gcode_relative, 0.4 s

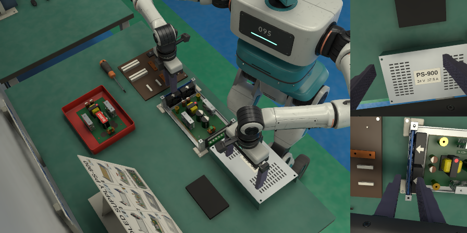R 369 -241 99, 1 0 -100, 33 95 0, 29. L 519 191 168, 0 0 -100, -25 -97 0, 128. Base. Camera 1035 475 1267, -40 -43 -81, -65 75 -8

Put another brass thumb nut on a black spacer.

T1 G91 G1 X-27.3 Y-40.5 Z-0.9 A0.1 B0.1 C45.4 S29.1
